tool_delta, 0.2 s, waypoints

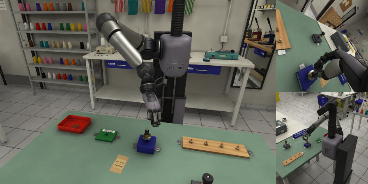R 63 375 543, 0 100 0, 21 0 -98, 20, tips 13 22 104, 20 55 105, 5 55 105, -8 36 47. Base. Camera 501, 0 42 91, 100 0 0

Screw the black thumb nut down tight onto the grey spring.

R474497509500500500486t501510498i499494498m500495498r500500500 B500500500
